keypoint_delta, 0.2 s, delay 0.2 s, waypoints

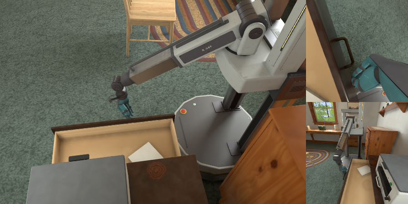R -119 1226 811, 52 61 -60, -39 79 47, 0, tips 15 40 122, 21 56 121, 4 56 123, -13 57 120, -27 59 108. Camera 1769, 2 80 60, 100 -2 0

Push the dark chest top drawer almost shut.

R508499454501499499497506504t500499501i500501500m500501500r500499500l499501500
